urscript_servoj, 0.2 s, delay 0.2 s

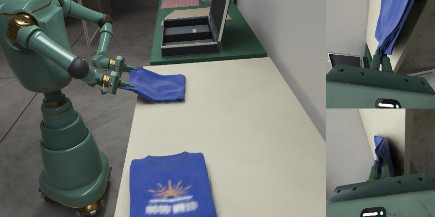R joints 64 24 -121 103 13 -106 64, 472 -100 86, 94 1 -34, -34 -1 -94, 7. L joints 65 25 -122 104 13 -106 65, 472 114 86, 94 0 -34, -34 0 -94, 7. Torso joints 398. Base. Camera 739 -1676 864, -6 86 -50, 100 2 -9
servoj([1.1169, 0.4125, -2.1046, 1.8046, 0.2211, -1.8572, 1.1121]) # right
rq_move(239) # right
servoj([1.1298, 0.4397, -2.1222, 1.8206, 0.2198, -1.8564, 1.1354]) # left
rq_move(239) # left
set_torso([0.398])
set_base([0.000, 0.000, 0.0000])

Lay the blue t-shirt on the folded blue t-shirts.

servoj([1.2375, 0.4733, -2.0212, 1.9481, 0.4454, -1.7825, 0.9559]) # right
rq_move(241) # right
servoj([1.2583, 0.4993, -2.0451, 1.9608, 0.4371, -1.7697, 0.9792]) # left
